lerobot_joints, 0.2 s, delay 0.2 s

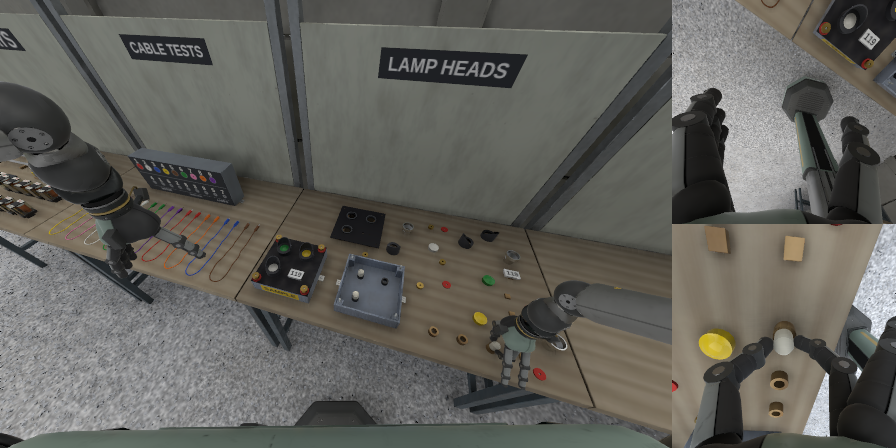R joints 74 80 -120 100 -45 -9 -67, 335 -503 39, -1 0 -100, -99 12 1, 21, tips 0 -21 145, 23 102 129, 0 18 147, -23 102 129. L joints 149 63 -142 121 -81 22 -122, 424 380 391, -1 0 -100, 17 -98 0, 126, tips 0 76 145, 23 -74 147, 0 -74 147, -23 -74 147. Torso joints 925. Base. Camera 134 -1 802, 69 -1 -72, -1 -100 0
{"right_j1.pos": 74.3, "right_j2.pos": 80.0, "right_j3.pos": -120.5, "right_j4.pos": 99.5, "right_j5.pos": -45.0, "right_j6.pos": -9.2, "right_j7.pos": -66.8, "right_grip.pos": 17, "right_thumb_x.pos": 0.0, "right_thumb_y.pos": -20.7, "right_thumb_z.pos": 145.0, "right_index_x.pos": 23.0, "right_index_y.pos": 102.4, "right_index_z.pos": 129.3, "right_middle_x.pos": 0.0, "right_middle_y.pos": 18.1, "right_middle_z.pos": 146.9, "right_ring_x.pos": -23.0, "right_ring_y.pos": 102.3, "right_ring_z.pos": 129.2, "left_j1.pos": 148.9, "left_j2.pos": 63.0, "left_j3.pos": -142.1, "left_j4.pos": 120.6, "left_j5.pos": -81.0, "left_j6.pos": 21.7, "left_j7.pos": -122.2, "left_grip.pos": 100, "left_thumb_x.pos": 0.0, "left_thumb_y.pos": 75.7, "left_thumb_z.pos": 144.9, "left_index_x.pos": 23.0, "left_index_y.pos": -74.0, "left_index_z.pos": 146.6, "left_middle_x.pos": 0.0, "left_middle_y.pos": -74.0, "left_middle_z.pos": 146.6, "left_ring_x.pos": -23.0, "left_ring_y.pos": -74.0, "left_ring_z.pos": 146.6, "t1.pos": 924.7, "forward.pos": 0.0, "left.pos": 0.0, "turn_left.pos": 0.0}

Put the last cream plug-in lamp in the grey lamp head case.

{"right_j1.pos": 74.6, "right_j2.pos": 80.3, "right_j3.pos": -120.3, "right_j4.pos": 99.8, "right_j5.pos": -45.4, "right_j6.pos": -9.2, "right_j7.pos": -66.8, "right_grip.pos": 2, "right_thumb_x.pos": 0.0, "right_thumb_y.pos": -11.1, "right_thumb_z.pos": 141.9, "right_index_x.pos": 23.0, "right_index_y.pos": 97.4, "right_index_z.pos": 133.3, "right_middle_x.pos": 0.0, "right_middle_y.pos": 2.1, "right_middle_z.pos": 141.4, "right_ring_x.pos": -23.0, "right_ring_y.pos": 96.8, "right_ring_z.pos": 134.2, "left_j1.pos": 148.9, "left_j2.pos": 63.0, "left_j3.pos": -142.1, "left_j4.pos": 120.6, "left_j5.pos": -81.0, "left_j6.pos": 21.7, "left_j7.pos": -122.2, "left_grip.pos": 100, "left_thumb_x.pos": 0.0, "left_thumb_y.pos": 75.7, "left_thumb_z.pos": 144.9, "left_index_x.pos": 23.0, "left_index_y.pos": -74.0, "left_index_z.pos": 146.6, "left_middle_x.pos": 0.0, "left_middle_y.pos": -74.0, "left_middle_z.pos": 146.6, "left_ring_x.pos": -23.0, "left_ring_y.pos": -74.0, "left_ring_z.pos": 146.6, "t1.pos": 924.8, "forward.pos": -0.1, "left.pos": 0.1, "turn_left.pos": 0.0}
